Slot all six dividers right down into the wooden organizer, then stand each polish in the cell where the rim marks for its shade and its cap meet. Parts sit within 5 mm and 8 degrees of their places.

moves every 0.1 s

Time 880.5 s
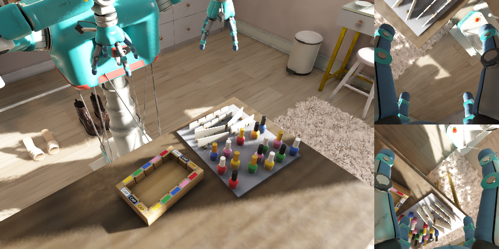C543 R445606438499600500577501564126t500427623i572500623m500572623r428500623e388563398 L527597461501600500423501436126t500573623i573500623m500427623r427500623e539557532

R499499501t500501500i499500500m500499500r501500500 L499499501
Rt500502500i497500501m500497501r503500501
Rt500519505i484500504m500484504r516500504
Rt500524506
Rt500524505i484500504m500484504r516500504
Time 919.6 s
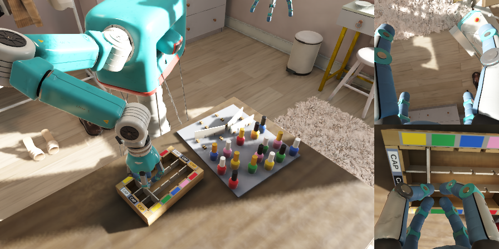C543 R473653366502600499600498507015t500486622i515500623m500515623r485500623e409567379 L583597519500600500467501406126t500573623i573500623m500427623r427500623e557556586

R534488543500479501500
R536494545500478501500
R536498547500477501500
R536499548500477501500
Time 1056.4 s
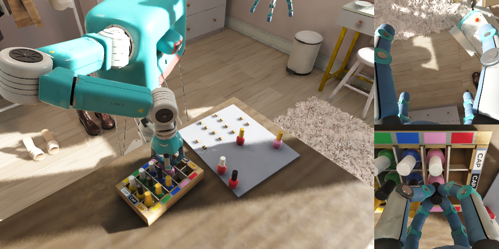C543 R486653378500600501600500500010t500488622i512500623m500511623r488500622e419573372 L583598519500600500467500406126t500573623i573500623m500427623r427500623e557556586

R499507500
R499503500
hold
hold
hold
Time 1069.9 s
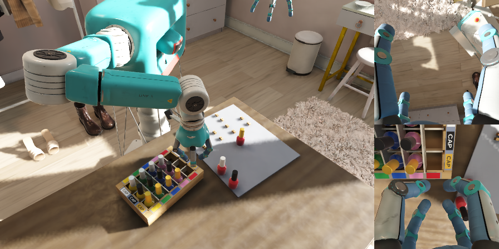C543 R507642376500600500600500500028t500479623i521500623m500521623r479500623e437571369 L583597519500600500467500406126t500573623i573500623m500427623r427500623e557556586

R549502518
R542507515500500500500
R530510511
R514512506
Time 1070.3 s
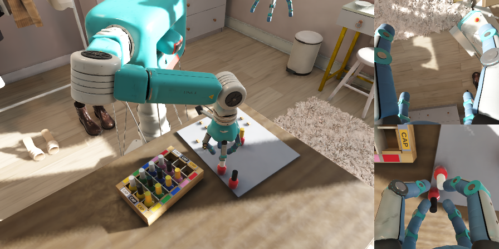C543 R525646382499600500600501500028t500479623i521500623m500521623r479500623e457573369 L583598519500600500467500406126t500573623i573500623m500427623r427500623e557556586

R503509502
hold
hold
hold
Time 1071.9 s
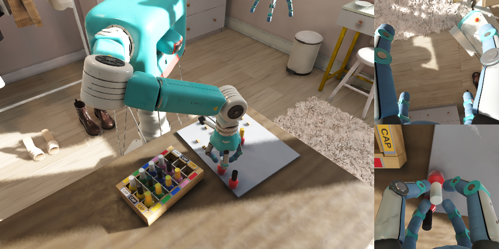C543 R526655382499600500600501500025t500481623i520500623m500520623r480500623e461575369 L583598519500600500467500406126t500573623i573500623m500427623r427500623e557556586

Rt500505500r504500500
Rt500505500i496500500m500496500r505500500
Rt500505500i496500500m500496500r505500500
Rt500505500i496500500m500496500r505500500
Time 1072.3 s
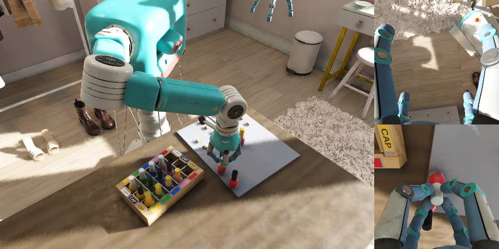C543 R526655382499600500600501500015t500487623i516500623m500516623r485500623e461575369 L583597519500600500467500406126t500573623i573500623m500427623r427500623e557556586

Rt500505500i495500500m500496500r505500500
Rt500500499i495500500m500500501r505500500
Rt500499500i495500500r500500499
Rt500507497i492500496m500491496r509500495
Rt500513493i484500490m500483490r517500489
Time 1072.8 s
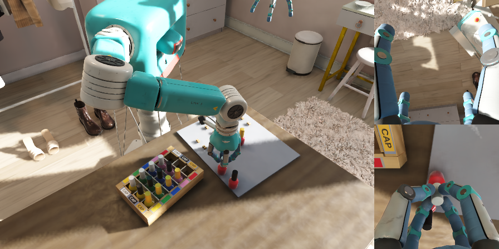C543 R526655382499600500600501500012t500489623i512500623m500515623r487500623e461575369 L583598519500600500467500406126t500573623i573500623m500427623r427500623e557556586

Rt500515492i481500488m500479488r521500488
R499498500t500511494i485500491m500484491r517500491
R500493500
R499485500
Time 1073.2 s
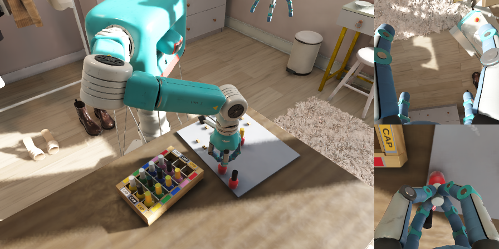C543 R526654382499600500600501500010t500490623i511500623m500514623r488500623e461575369 L583598519500600500467501406126t500573623i573500623m500427623r427500623e557556586

R494475501
R486468503
R468469507
R451475510t500512494i485500491m500483491r518500490
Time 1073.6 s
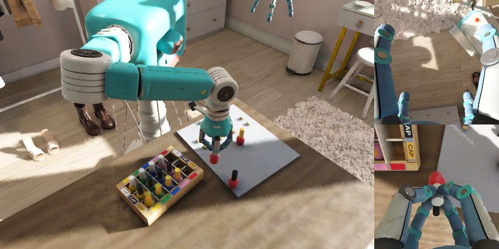C543 R517642384500600500600500500010t500490623i511500623m500514623r488500623e452571369 L583598519500600500467500406126t500573623i573500623m500427623r427500623e557556586

R441485511t500513492i483500489m500481489r520500488
R439495511t500515491i481500487m500479487r522500486
R445500510i480500487m500478487r523500486
R453503509m500478486
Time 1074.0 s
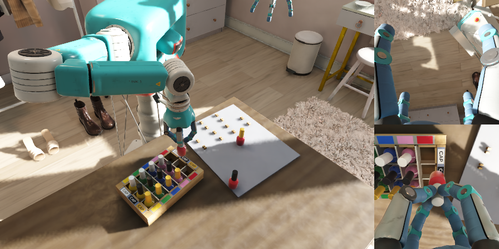C543 R492640389500600499600500500010t500490623i511500622m500514623r488500623e427571370 L583597519500600500467501406126t500573623i573500623m500427623r427500623e557556586

R469506506
R484508504
hold
R499501500
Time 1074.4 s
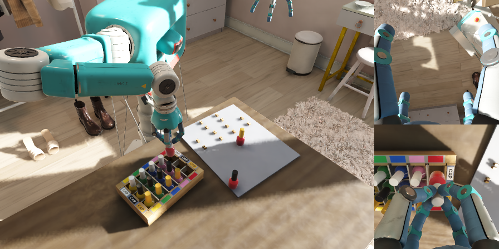C543 R486643391499600500600501500010t500490623i511500622m500514623r488500623e419572372 L583598519500600500467501406126t500573623i573500623m500427623r427500623e557556586

hold
hold
R498501500499500499500
R498503501498500499500
R498506501i481501488r523501485
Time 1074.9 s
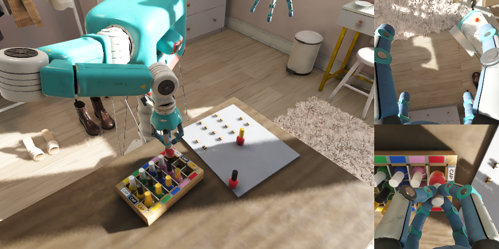C543 R486644391500600498600500500010t500490623i511500622m500514623r488500623e419572373 L583597519500600500467500406126t500573623i573500623m500427623r427500623e557556586

R499508500
R499511500500500499500
R499513500
R499514500
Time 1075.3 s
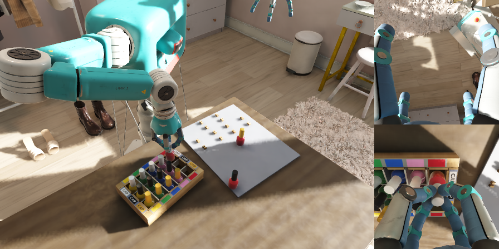C543 R485649391501600498600499500010t500490623i511500622m500514623r488500623e420573372 L583597519500600500467500406126t500573623i573500623m500427623r427500623e557556586

R500514500t500515490i481501488r523501485
R500511500i481501488r523501485
R499507500i481501488r523501485
R499503500i481501489r523501485
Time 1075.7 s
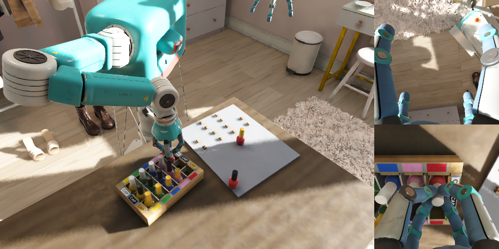C543 R485654391501600498600499500010t500490622i511500622m500514623r488500623e422573371 L583597519500600500467500406126t500573623i573500623m500427623r427500623e557556586

Ri481502489r523501485
Ri481502489r523502485
Ri481502488r523502485
Rt500512494i485501492m500483491r518501490
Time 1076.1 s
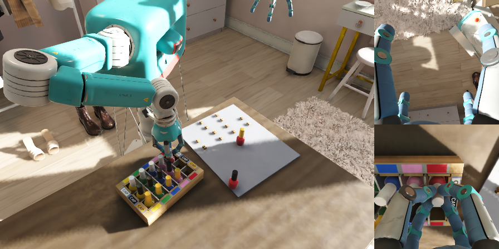C543 R485655391501600498600499500010t500490622i511500622m500514623r488500623e422573371 L583597519500600500467500406126t500573623i573500623m500427623r427500623e557556586

Rt500504498i495500497m500494497r506500497
Rt500499500i501500500m500501500r499500500
Rt500498500i502500500m500502500r498500500
Rt500497500i503500500m500503500r497500500
Rt500496500i504500500m500504500r496500500
Rt500492500i507500500m500507500r493500500
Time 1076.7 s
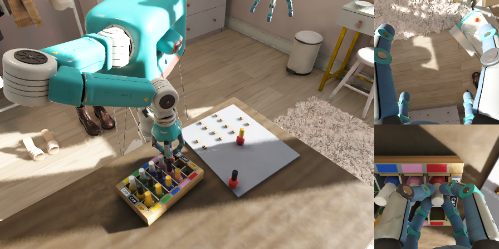C543 R485655391501600498600499500017t500487623i515500623m500517623r485500623e422573371 L583597519500600500467500406126t500573623i573500623m500427623r427500623e557556586

Rm500504500r495500500
Rm500502500
hold
R499498500t500499500r499500500
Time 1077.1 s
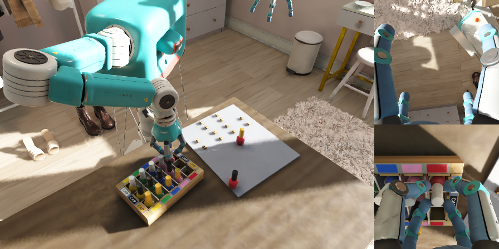C543 R485655391501600498600499500028t500480623i520500623m500521623r480500623e422573371 L583597519500600500467500406126t500573623i573500623m500427623r427500623e557556586

R499493500
R501486500
R506478498
R514473494
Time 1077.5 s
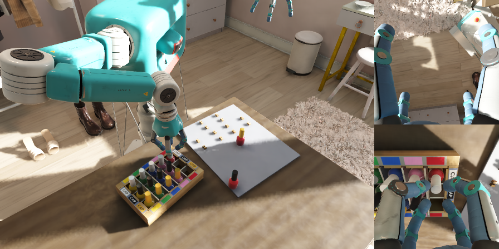C543 R487648390501600498600499500028t500479623i521500623m500521623r479500623e421573372 L583597519500600500467500406126t500573623i573500623m500427623r427500623e557556586

R531476487
R546484481501500501500
R553492478e550495494
R554496478
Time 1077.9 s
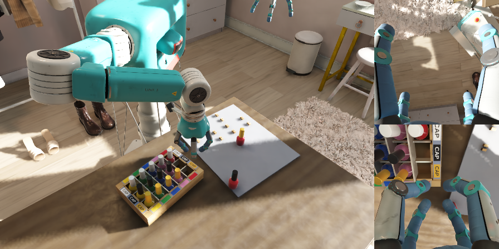C543 R507643381500600499600500500028t500479623i521500623m500521623r479500623e436571369 L583598519500600500467501406126t500573623i573500623m500427623r427500623e557557586

R554497478
R553501478500500500500
R549505479500500500500
R539509483500500500500
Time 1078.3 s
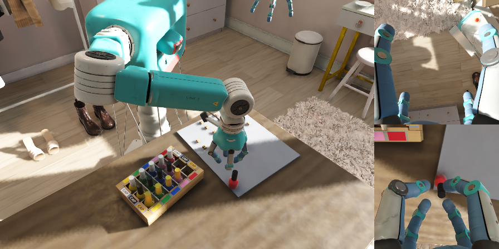C543 R529644372499600500600501501028t500479623i521500623m500521623r479500623e458572369 L583598519500600500467500406126t500573623i573500623m500427623r427500623e557557586

R524511490
R509511496
R501506499
hold
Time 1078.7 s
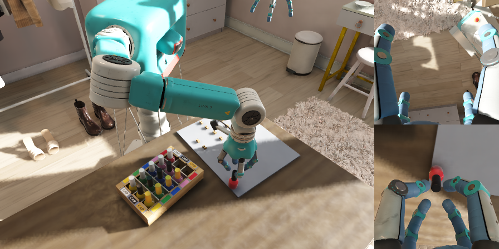C543 R534648370499600500600501501028t500479623i521500623m500521623r479500623e465575370 L583597519500600500467500406126t500573623i573500623m500427623r427500623e557557586

hold
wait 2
R499503500e502498501
R499508500
R500510500
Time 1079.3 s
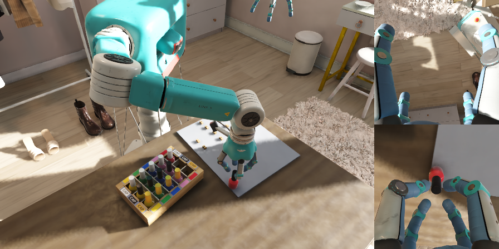C543 R534650370499600500600501501028t500479623i521500623m500521623r479500623e465575370 L583597519500600500467500406126t500573623i573500623m500427623r427500623e557556586

R499511500500500501500
R499509500
R499507500
R499504500
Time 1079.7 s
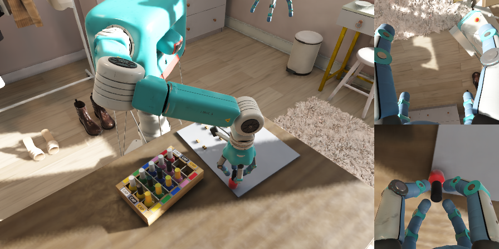C543 R533655370498600500600502501028t500479623i521500623m500521623r479500623e466577370 L583598519500600500467500406126t500573623i573500623m500427623r427500623e557556586

hold
hold
hold
Rt500505500i496500500m500495500r505500500
hold
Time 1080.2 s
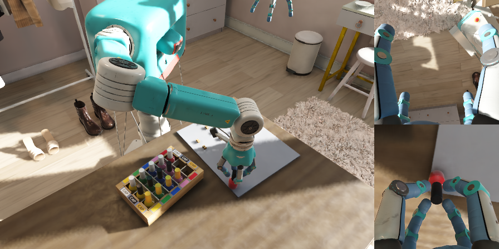C543 R533655370498600500600502501024t500481623i519500623m500519623r481500623e467577370 L583598519500600500467500406126t500573623i573500623m500427623r427500623e557556586

Rt500505500i496500500m500495500r505500500
Rt500505500i495500500m500495500r506500500
Rt500505500m500495500r506500500
Rt500505500i495500500m500495500r506500500
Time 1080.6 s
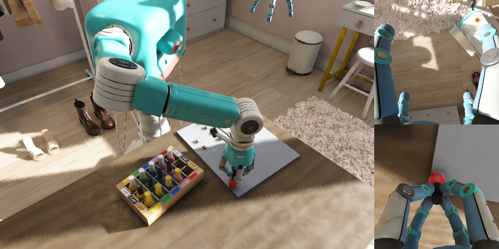C543 R533655370498600500600502501014t500487623i515500623m500514624r487500624e467577370 L583598519500600500467500406126t500573623i573500623m500427623r427500623e557556586

Ri495500500m500494500r506500500
Rt500502499i498500499m500497498r503500498
Rt500507496i490500495m500489494r511500494
Rt500513492i482500489m500481488r519500488
Rt500516490i478500486m500477485r523500485
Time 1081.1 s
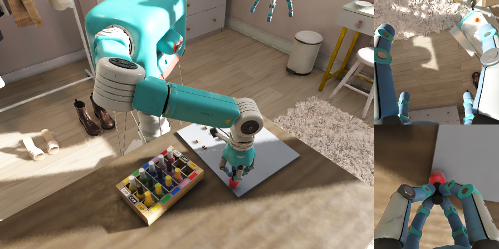C543 R533655369498600500600502501011t500488623i513500623m500513623r489500623e467577370 L583598519500600500467500406126t500573623i573500623m500427623r427500623e557556586

hold
R499495501
R500490501
R496480501
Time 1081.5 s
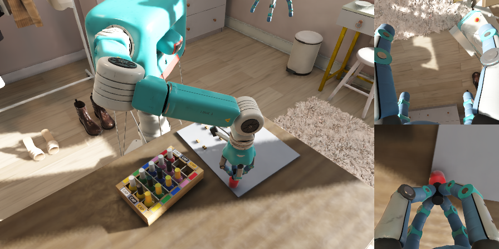C543 R534654370498600500600502501010t500489623i513500623m500513623r489500623e466577370 L583598519500600500467501406126t500573623i573500623m500427623r427500623e557556586

R489470503
R475467509
R457472515
R444481518
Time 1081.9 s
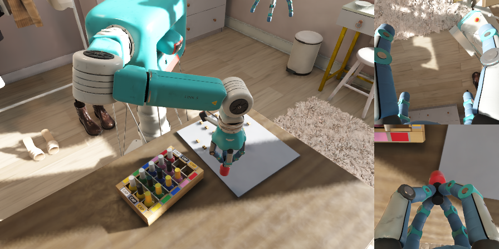C543 R523642373499600500600501501010t500489623i513500623m500513623r489500623e454572369 L583598519500600500467500406126t500573623i573500623m500427623r427500623e557556586

R440491520
R442498520
R446502518
R459505514
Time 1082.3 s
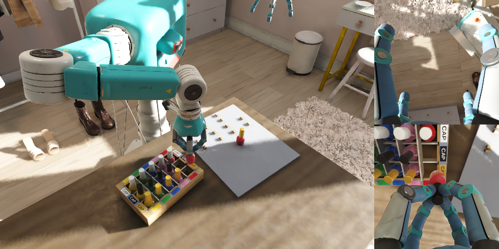C543 R499640382499600499600501501010t500489623i513500623m500513623r489500623e430572370 L583597519500600500467501406126t500573623i573500623m500427623r427500623e557556586

R476507508
R490507504
hold
R499500500
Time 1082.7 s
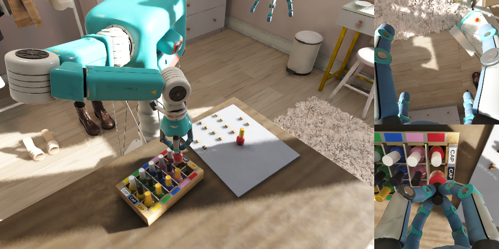C543 R492643385499600499600501501010t500489623i513500623m500513623r489500623e425572371 L583598519500600500467501406126t500573623i573500623m500427623r427500623e557556586

hold
hold
R500501500
R499503499
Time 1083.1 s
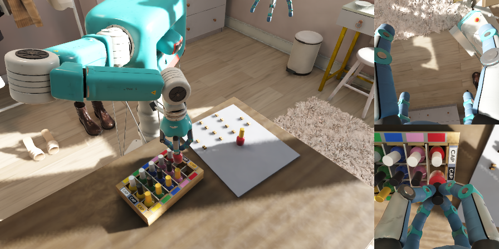C543 R492643385499600500600501501010t500489623i513500623m500513623r489500623e425572371 L583597519500600500467500406126t500573623i573500623m500427623r427500623e557556586

R498505499
R499507500
R499511501501500499500
R500514500
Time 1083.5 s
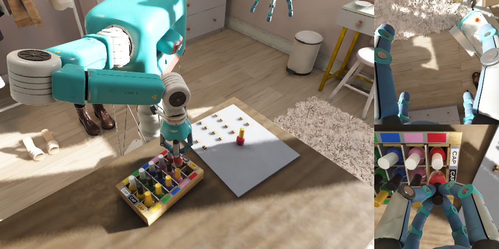C543 R492647384499600500600501501010t500489623i513500623m500513623r489500623e425573370 L583597519500600500467500406126t500573623i573500623m500427623r427500623e557556586

R499514500500500500500
R499514500
R499511500
R500507500
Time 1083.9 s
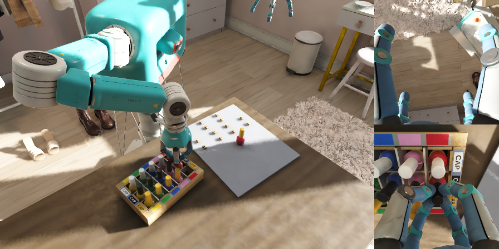C543 R492654384499600500600501501010t500489623i513500623m500513623r489500623e427574370 L583598519500600500467500406126t500573623i573500623m500427623r427500623e557556586

R500503500
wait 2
Rt500507496i488500494m500488494r511500494
Rt500499500i499500500m500499500r501500500
Rt500498500i501500500m500501500r499500500
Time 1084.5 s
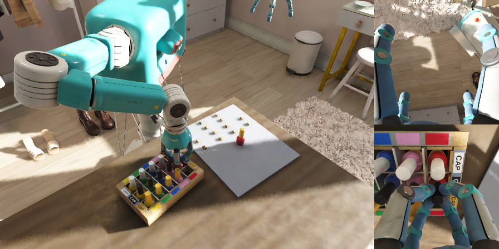C543 R492655384499600500600501501013t500487623i514500623m500514623r488500624e428574369 L583597519500600500467500406126t500573623i573500623m500427623r427500623e557556586

Rt500498500i503500500m500503500r498500500
Rt500497499i503500499m500504499r497500499
Rt500493500i507500500m500507500r492500500
Rm500506500r492500500
Ri504500500m500504500
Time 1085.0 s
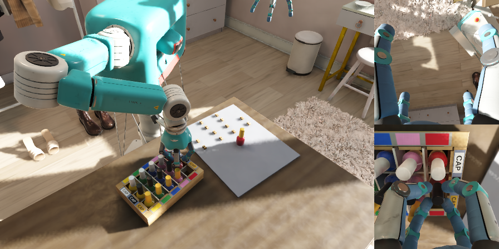C543 R492655384499600500600501501024t500481623i520500623m500519623r482500623e428574369 L583597519500600500467500406126t500573623i573500623m500427623r427500623e557556586

Ri501500500r497500500
hold
R499495501
R500489500
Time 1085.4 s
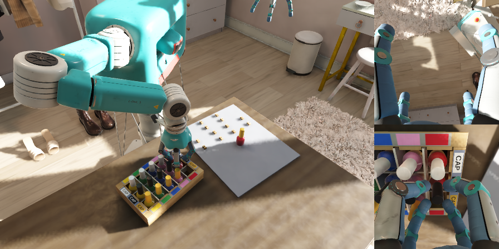C543 R492654384499600500600501501027t500480623i521500623m500521623r479500623e428574369 L583598519500600500467501406126t500573623i573500623m500427623r427500623e557556586

R505480503
R514472508
R528473516e527492498
R543481525
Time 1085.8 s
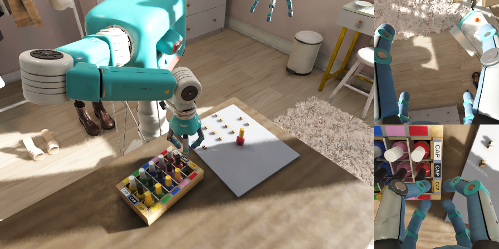C543 R501644389499600500600501501027t500480623i521500623m500521623r479500623e433572369 L583597519500600500467501406126t500573623i573500623m500427623r427500623e557557586

R552489531
R555496533
R555498533
R555499533
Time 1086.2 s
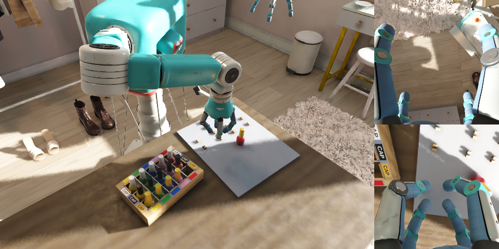C543 R526642402499600500600501501027t500480623i521500623m500521623r479500623e461569371 L583597519500600500467501406126t500573623i573500623m500427623r427500623e557557586

R553502531
R548506528
R535510522e539506519
R518513512e522504512
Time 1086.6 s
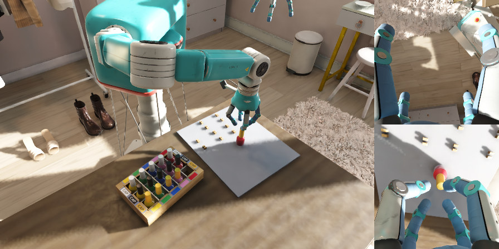C543 R545646412498600500600502501027t500480623i521500623m500521623r479500623e484571379 L583597519500600500467500406126t500573623i573500623m500427623r427500623e557557586

R506510504e508504504
hold
hold
hold
R499499500
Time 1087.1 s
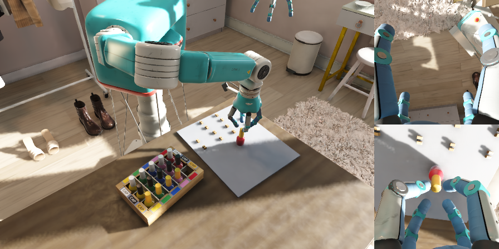C543 R545648413499600500600501501027t500480623i521500623m500521623r479500623e486572380 L583597519500600500467500406126t500573623i573500623m500427623r427500623e557557586

R499501500
R498506500
R498509500
R499511500
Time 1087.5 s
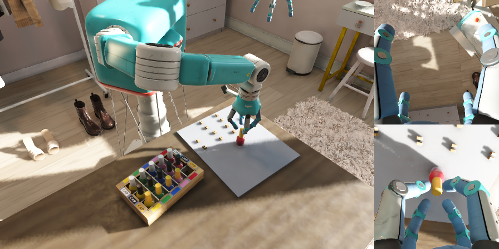C543 R545651413499600500600501501027t500480623i521500623m500521623r479500623e486574380 L583598519500600500467500406126t500573623i573500623m500427623r427500623e557557586

R499510500
R499508500
R499505500
hold
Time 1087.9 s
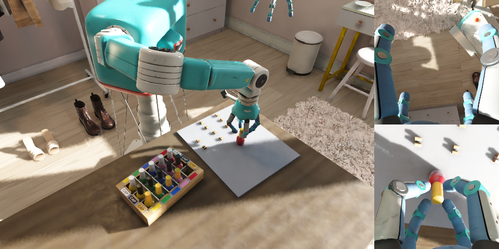C543 R545655413499600500600501501027t500480623i521500623m500521623r479500623e487576380 L583598519500600500467500406126t500573623i573500623m500427623r427500623e557557586

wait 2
Rt500504500i496500500m500496500r505500500
hold
Rt500504500i496500500m500496500r505500500
Rt500504500i495500500m500496500r505500500
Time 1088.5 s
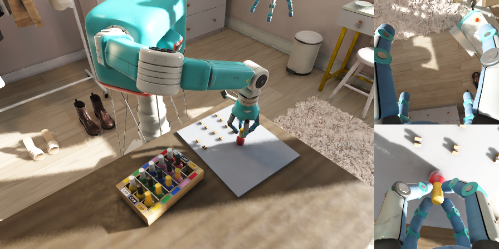C543 R545655413499600500600501501021t500483623i517500623m500518623r483500623e487576380 L583598519500600500467500406126t500573623i573500623m500427623r427500623e557557586

Rt500504500m500496500r505500500
Rt500504500i495500500m500496500r505500500
Rt500505500i495500500m500495500r506500500
Rt500503500i499500500m500495500r501500500
Rt500503498i494500497m500495497r506500496
